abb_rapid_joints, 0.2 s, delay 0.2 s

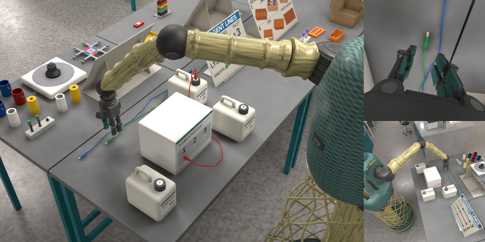R joints 102 16 -29 67 38 -43 -82, 789 -645 71, 0 0 -100, 49 -87 0, 45. Torso joints 814. Base. Camera 849 807 1396, -19 -72 -67, -97 26 0
MoveAbsJ [102.2,15.9,-29.3,67.2,38.5,-42.8,-81.7], vmax, fine, tool0;
g_MoveTo 45.4;
Set_torso [814.1];
Set_base [0.0,0.0,0.0];

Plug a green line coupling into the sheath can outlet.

MoveAbsJ [101.1,19.0,-25.1,66.2,38.3,-39.4,-88.8], vmax, fine, tool0;
Set_base [0.3,0.0,0.0];
